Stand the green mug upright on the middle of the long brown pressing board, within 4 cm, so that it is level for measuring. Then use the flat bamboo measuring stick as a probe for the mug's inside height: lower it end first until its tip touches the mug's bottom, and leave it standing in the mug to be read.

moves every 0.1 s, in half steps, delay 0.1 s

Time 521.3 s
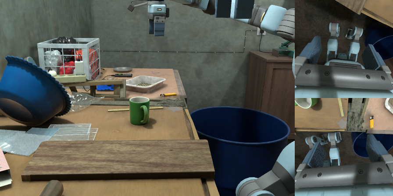C517 R510524547500600500483500599094e579493618 L550505429500600500483500599094e594471340

hold
L495504507500502500500
L487512518500506503500
L472524536501510506500
L457534557503514507500
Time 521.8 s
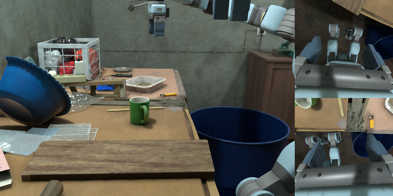C517 R510524547500600500483500599094e579493618 L548507431499600500487500599094e593472341

L447544571503518507500
L443548577501520508500e454518568
L442548579503520510500e457518570
L442548579503520510500
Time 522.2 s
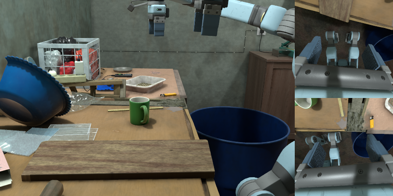C517 R510524547500600500483500599094e579493618 L534518449493600503502497600094e580477358

L443550577503520510500
L442550579503520510500
L442550579503520510500
L443550580503522510500
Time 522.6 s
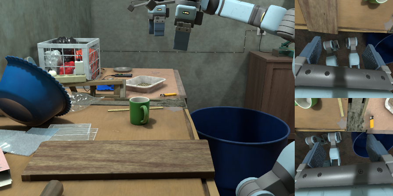C517 R510524547500600500483500599094e579493618 L521529467487599506518496598094e572485374

L443550577503522510500
L443552577502520511500
L444556575502520511500
L447560575503520510500
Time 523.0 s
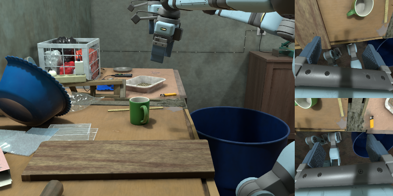C517 R510524547500600500483500599094e579493618 L510539482482598509532497595094e568492388

L447564571503520510500
L450568567503520510500
L454574561503520510500
L459580554503520510500
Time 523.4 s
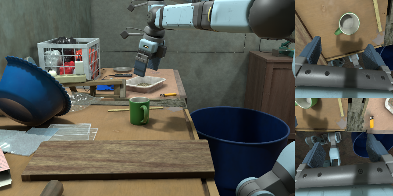C517 R510524547500600500483500599094e579493618 L497556499478596515548498587094e565506410

L468578541503520510500
L481570526503518510500
L489552512503514510500
L495532504503510507500
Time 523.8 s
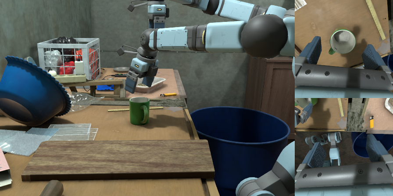C517 R510524547500600500483500599094e579493618 L492571505474594520560499580094e566516418

L497516500500506503500
L500508500
hold
hold
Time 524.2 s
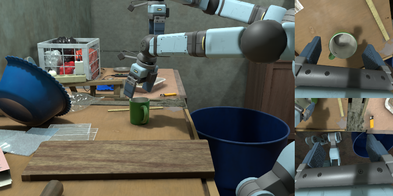C517 R510524547500600500483500599094e579493618 L492573505473594521562500578094e566518418

hold
L500508500
L500520500
L502538501
L500550500
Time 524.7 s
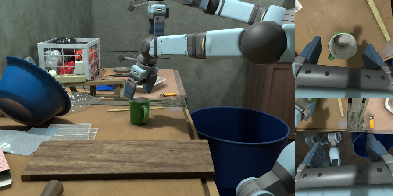C517 R510524547500600500483500599094e579493618 L492575505473594521562500578094e566519418

L500550500
L502544501
L502530501
L500518500
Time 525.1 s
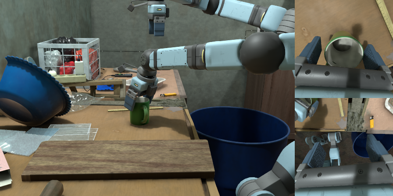C517 R510524547500600500483500599094e579493618 L492587506473594521562500578094e567526420

L498508499
hold
hold
L500500500500500500460
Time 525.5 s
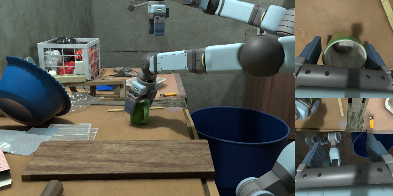C517 R510524547500600500483500599094e579493618 L492588505473594521562500578094e567526420

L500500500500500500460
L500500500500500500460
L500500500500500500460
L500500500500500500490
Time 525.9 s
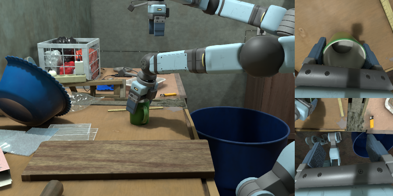C517 R510524547500600500483500599094e579493618 L492588505473594521562500578074e567526420

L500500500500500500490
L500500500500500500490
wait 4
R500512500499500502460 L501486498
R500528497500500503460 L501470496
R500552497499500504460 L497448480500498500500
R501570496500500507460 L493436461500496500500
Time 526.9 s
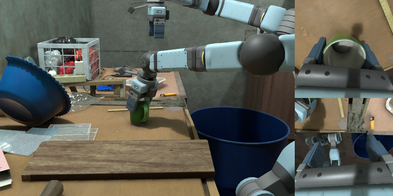C517 R510529546498600500483500599079e579495619 L492584505473594521562500578075e566522417

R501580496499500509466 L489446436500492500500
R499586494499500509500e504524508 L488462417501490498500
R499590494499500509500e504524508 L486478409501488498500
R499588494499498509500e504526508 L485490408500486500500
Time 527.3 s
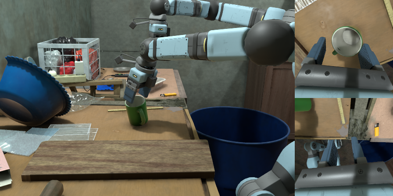C517 R510547545492600499483500599035e580501621 L490573489472594520557500582076e565515400

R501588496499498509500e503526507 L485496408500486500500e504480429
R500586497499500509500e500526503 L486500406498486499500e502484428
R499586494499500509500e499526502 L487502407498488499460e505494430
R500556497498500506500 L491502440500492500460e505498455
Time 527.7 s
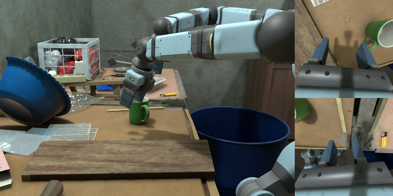C517 R510567544485599498483500598035e580507621 L487572468470594516547500588064e566513384

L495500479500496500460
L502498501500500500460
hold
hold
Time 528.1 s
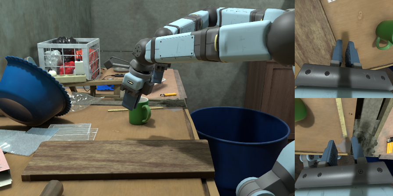C517 R510572544483599497483500599035e580507621 L486572463469594516545500589000e566512382

R500500500 L500500510500502500540
L504500525500504500540
L508502545500506500540
L508502562500506500540
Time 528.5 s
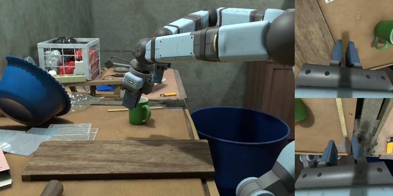C517 R510572544483599497483500599035e580507621 L487572467470594516547500588034e565513386

L509500570500508500540
L511500574500510500531
R500500500 L510502576500510500500
L510502576500508500500
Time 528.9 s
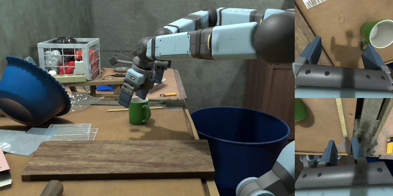C517 R510572544484599497483500599035e580507621 L489573483471594518553500585094e565515400

L511500574500508500500
L509500570500510500500
L508500562500510500500
L507502549500508500500
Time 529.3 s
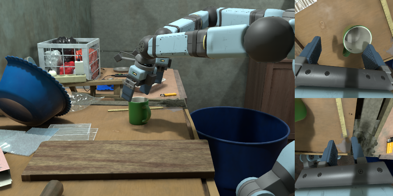C517 R510572544484599497483500599035e580507621 L491573499473594520559500581094e566516414

L506502533500506500500
L503500520
L500500507
hold
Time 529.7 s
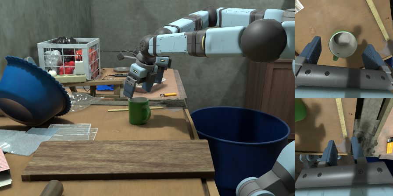C517 R510572544484599497483500599035e580507621 L491573506474594521562500579094e566517419

L500500500
hold
L500500500
L500508500
L500522500
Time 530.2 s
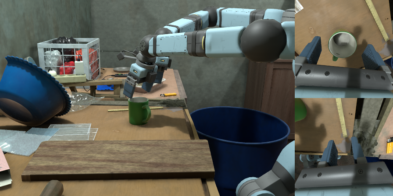C517 R510572544484599497483500599035e580507621 L491573506474594521562500579094e566517419

L500540500
L500552500
L500554500
L500546500
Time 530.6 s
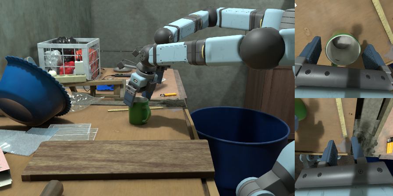C517 R510572544484599497483500599035e580507621 L491584506474594521562500579094e567523421

L500532500
L498518499
L500510500
hold
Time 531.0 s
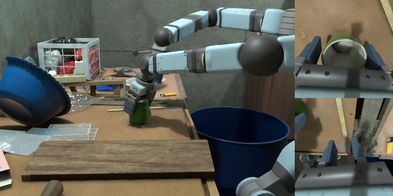C517 R510572544484599497483500599035e580507621 L491589506474594521562500579094e568526422

hold
L500498500500502500460
L500498500500502500460
L500500500500500500460
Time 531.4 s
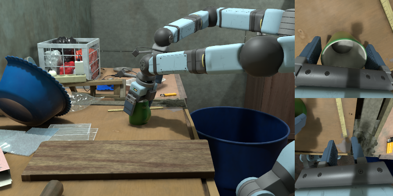C517 R510572544484599497483500599035e580507621 L491589506474594521562500578079e568526422

L500500500500500500460
L500500500500500500490
L500500500500500500490
L500500500500500500490
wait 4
R500508500 L501488498
R500520500500500503500 L499472494
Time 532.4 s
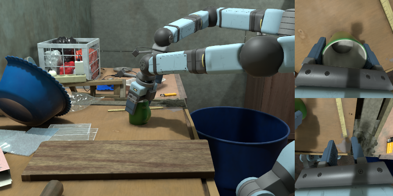C517 R510573544484599497483500599035e580508621 L491588506474594521562500578075e568526421

R500536497499500504500 L496448478500498500500
R501550496498500506500 L495434459500494500500
R501558496498500506500 L491442437500492500500
R500560497500498507500 L489458419500490500500
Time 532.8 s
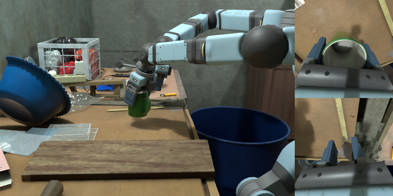C517 R509583543480598496483500598035e579511621 L490577497473594520559500580075e565518411

R498550499500498507500 L486474409500488500500
R498538499498500506500 L487486405500486500500
R500526500499500504500 L487494405500486500500
R500516500500500503500 L487496405500486500500
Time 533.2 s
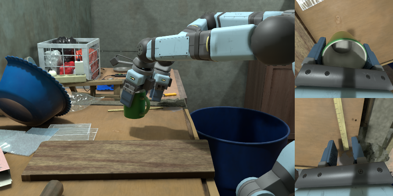C517 R509592543476597496482500598035e578514620 L488573479471594518552500585075e565515397

L487498405500486500500
L487500405500488500500
L487502405500488500500
L487506407500486500500
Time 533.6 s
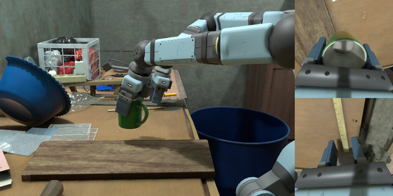C517 R509593543475597496482500598035e578515620 L485573458469594515543500590075e566513380

L488510413498486499500
L490516421498488499500
L492522438500490500500
L494526457500492500500
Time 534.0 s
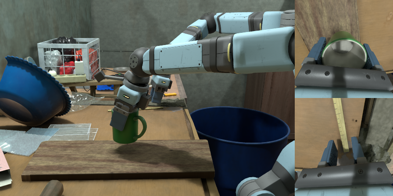C517 R509593543475597496482500598035e578515620 L483578438468594512533500594075e570515366

L496520478
L499512492
L501506498
hold
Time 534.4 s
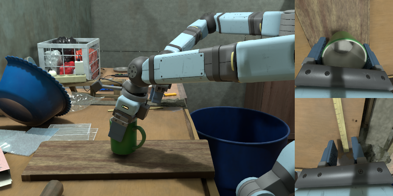C517 R509593543475597496482500598035e578515620 L482581434468594511532500595075e570517365

hold
hold
R503508500e497496498 L500504500
R503518500 L500512500
R502526501 L500514500
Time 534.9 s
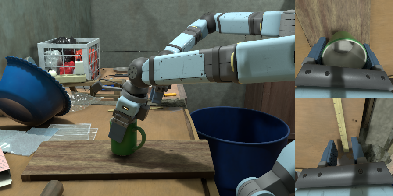C517 R509594543475597496482500598035e578515620 L482582434468594511532500595075e570518365

R502532501 L500510500
R500526500 Le498498503
R500516500
R500508500
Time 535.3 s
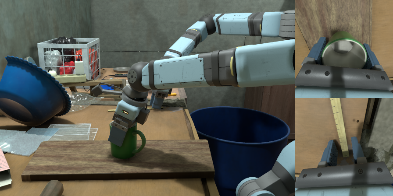C517 R509600543475597496482500598035e577517619 L482584434468594511532500595075e570518365

hold
R500504500500500500466 L500504500500500500519
hold
hold
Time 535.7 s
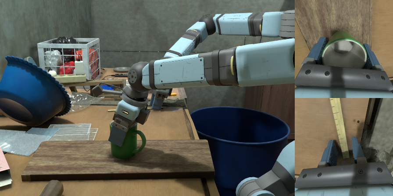C517 R509600543475597495482500598026e577517619 L482585434468594511532500595094e570518365

hold
hold
hold
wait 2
R500494500 L500486500
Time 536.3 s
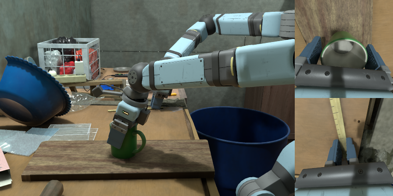C517 R509600543475597495482500598015e577517619 L482585434468594511532500595094e570518365

R500480497 L500468500
R497458490497502498500 L500442500
R497440483496506492500 L505424496
R498424479493510485500 L519418487
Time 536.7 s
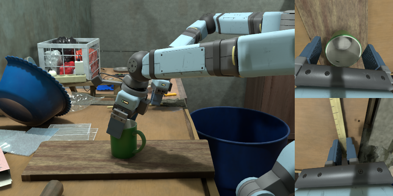C517 R509592541477597494484502599015e577515619 L482573434468594511532500595094e571512363

R498416472489514477500 L536424474
R497412466487518474500e481466482 L553438459
R495412462487518474500 L566452452e537460428
R493414458487518474500 L572462448e545464424
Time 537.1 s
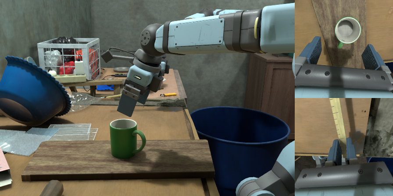C517 R509575535492599488496511599015e575510617 L492560428467594511532500595094e575505354

R492418455487518474500 L573470446e549472424
R492422450487518474500 L574480445
R489422446487518474500 L577482444
R489426440488518472500 L577484444
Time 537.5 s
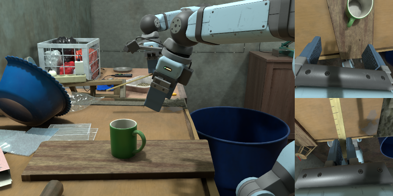C517 R507557524511597478514520597015e569504610 L508553416467594511532500595094e586498337

R489430436487518474500 L577484444
R487436432487518474500 L577486444
R485440428487518474500 L574486445
R484444422487518474500 L565488450
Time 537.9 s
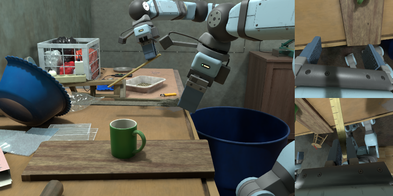C517 R504539507529589465534524591015e559501597 L528549402467594511532500595094e604496319

R484448420487518474500e464490440 L553492459
R480456417487518474500e465492436 L536496474
R480458414486518475500e466498434 L520498485
R479464412486518475500e469504434 L509500494
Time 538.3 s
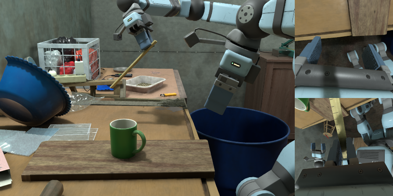C517 R500528489541578452551524583015e551499582 L536547396467594511532500595094e613497312

R481468410487518474500e469508429
R479474409487520474500e474512433 L501500498
R477476408487520474500e475516428
R477480408485518472500e479516426 L500500500
